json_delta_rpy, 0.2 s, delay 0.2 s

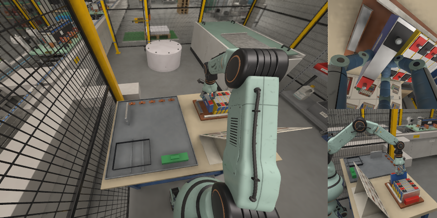R 567 -204 137, -1 -24 -97, 0 -97 24, 18, tips 0 -25 147, 6 11 141, -6 11 141. Base. Camera 45 199 705, 63 -9 -77, -14 -99 0

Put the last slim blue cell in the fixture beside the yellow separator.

{"arm": {"position": {"x": -0.4, "y": 0.6, "z": 0.1}, "grip": 0.02}}
